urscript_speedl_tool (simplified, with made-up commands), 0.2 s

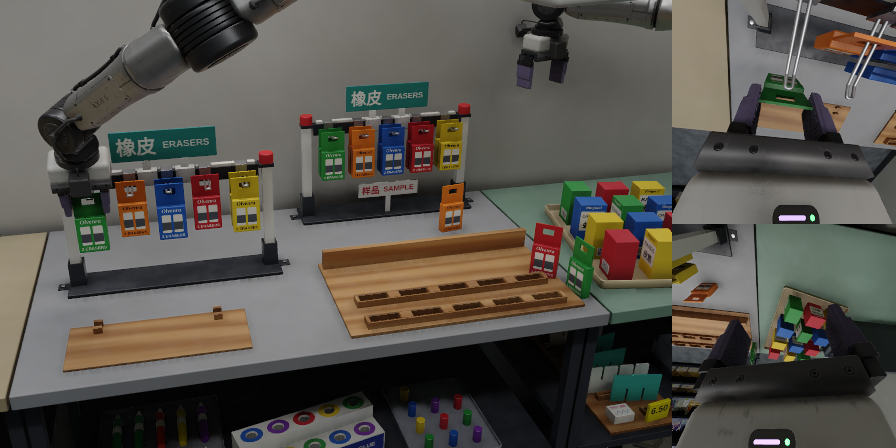R 474 428 1676, -1 100 0, 85 1 53, 94. L -429 515 1164, -8 94 33, 97 0 24, 52. Base. Camera 1583, 0 43 90, 100 0 0

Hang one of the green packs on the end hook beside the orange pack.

right: speedl(in_tool([0.000, 0.000, 0.000, 0.00, 0.00, 0.00]), a=5)
right: rq_move(0)
left: speedl(in_tool([0.011, 0.000, 0.005, 0.00, 0.00, 0.00]), a=5)
left: rq_move(128)
set_base([0.000, 0.000, 0.00])
